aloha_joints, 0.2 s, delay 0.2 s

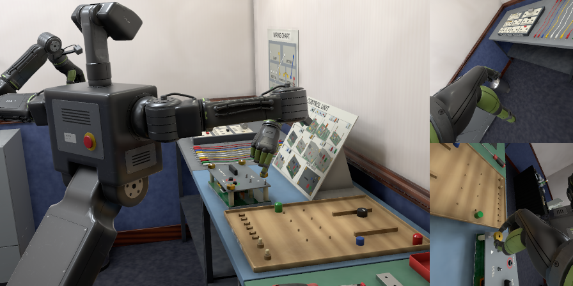R joints 94 45 -103 87 117 -113 -164, 399 -269 109, -10 21 -97, -92 -40 1, 10, tips 15 29 124, 15 64 125, 7 45 63, -10 43 55, -22 42 51. L joints 106 104 -64 117 86 -98 29, 300 501 321, -1 0 -100, -94 -35 1, 96, tips 15 12 123, 21 -106 124, 4 -106 125, -13 -107 122, -28 -104 102. Torso joints 359. Base. Camera -821 -1066 579, 75 61 -25, 62 -78 -5
[1.858, 1.820, -1.109, 2.045, 1.505, -1.715, 0.513, 1.00, 0.015, 0.012, 0.123, 0.021, -0.106, 0.124, 0.004, -0.106, 0.125, -0.013, -0.107, 0.122, -0.028, -0.104, 0.102, 1.645, 0.791, -1.797, 1.516, 2.038, -1.966, -2.870, 0.11, 0.015, 0.029, 0.124, 0.015, 0.064, 0.125, 0.007, 0.045, 0.063, -0.010, 0.043, 0.055, -0.022, 0.042, 0.051, 0.359, 0.000, 0.000, 0.000]

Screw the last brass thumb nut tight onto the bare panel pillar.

[1.858, 1.820, -1.109, 2.045, 1.505, -1.715, 0.513, 1.00, 0.015, 0.012, 0.123, 0.021, -0.106, 0.124, 0.004, -0.106, 0.125, -0.013, -0.107, 0.122, -0.028, -0.104, 0.102, 1.635, 0.791, -1.798, 1.515, 2.027, -1.960, -2.882, 0.00, 0.016, 0.037, 0.122, 0.016, 0.057, 0.123, 0.007, 0.045, 0.062, -0.010, 0.044, 0.055, -0.021, 0.041, 0.051, 0.359, 0.000, 0.000, 0.000]
